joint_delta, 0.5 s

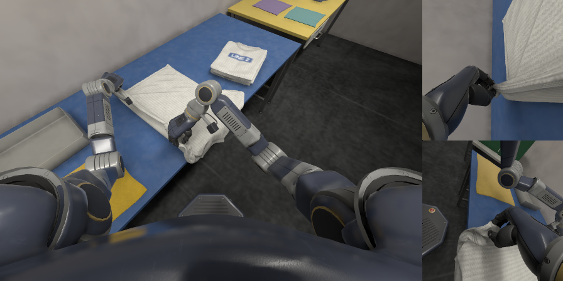R joints -7 41 -39 86 63 -95 -50, 356 115 97, -4 4 -100, -38 92 5, 1, tips 16 45 121, 21 62 127, 4 60 126, -13 52 122, -28 54 110. L joints 38 45 -23 56 18 -39 -46, 686 500 70, 32 54 -78, -94 28 -19, 0, tips 15 -50 120, 20 -60 126, 3 -54 124, -13 -51 122, -27 -53 109. Torso joints 560. Base. Head 0 62. Camera 98 2 602, 47 0 -88, 0 -100 0

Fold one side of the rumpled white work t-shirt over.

R536512522441536477422499t504533480i498471487m501485493r500500499l500501500 L461532492449459499530500t506471481i499528487m502511494r500500500l500500500 B500500500 E500499
